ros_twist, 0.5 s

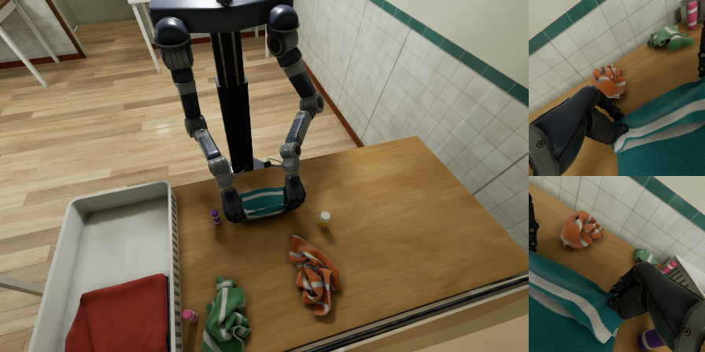R 602 -99 858, 22 17 -96, 98 0 22, 1, tips 17 32 124, 22 49 125, 2 46 125, -13 47 121, -28 49 109. L 603 93 859, 22 -17 -96, -97 0 -22, 8, tips 19 -27 125, 22 -50 126, 9 -51 127, -13 -48 122, -28 -49 109. Base. Camera 1046 -119 1733, -58 15 -80, 26 97 -1

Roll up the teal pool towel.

right_twist: {linear: {x: -0.015, y: 0.001, z: 0.005}, angular: {x: -0.01, y: -0.14, z: 0.00}}
right_gripper: {position: 0.000}
right_thumb: {thumb_x: 0.000, thumb_y: 0.000, thumb_z: 0.000}
right_index: {index_x: 0.000, index_y: 0.000, index_z: 0.000}
right_middle: {middle_x: 0.000, middle_y: 0.000, middle_z: 0.000}
right_ring: {ring_x: 0.000, ring_y: 0.000, ring_z: 0.000}
right_little: {little_x: 0.000, little_y: 0.000, little_z: 0.000}
left_twist: {linear: {x: -0.015, y: -0.001, z: 0.004}, angular: {x: 0.01, y: -0.15, z: 0.00}}
left_gripper: {position: 0.000}
left_thumb: {thumb_x: 0.000, thumb_y: 0.000, thumb_z: 0.000}
left_index: {index_x: 0.000, index_y: 0.000, index_z: 0.000}
left_middle: {middle_x: 0.000, middle_y: 0.000, middle_z: 0.000}
left_ring: {ring_x: 0.000, ring_y: 0.000, ring_z: 0.000}
left_little: {little_x: 0.000, little_y: 0.000, little_z: 0.000}
cmd_vel: {linear: {x: 0.000, y: 0.000}, angular: {z: 0.000}}
